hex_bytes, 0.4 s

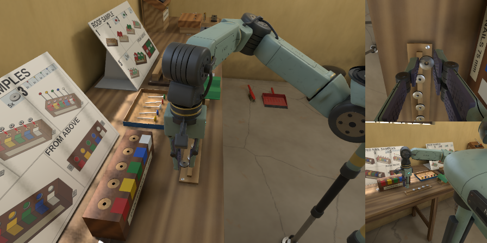R 9 407 364, 0 100 -1, -99 0 12, 22. Base. Camera 479, 1 62 78, 100 -1 0

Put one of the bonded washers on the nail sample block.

B76B655DD8107EA7FFD5E800800800
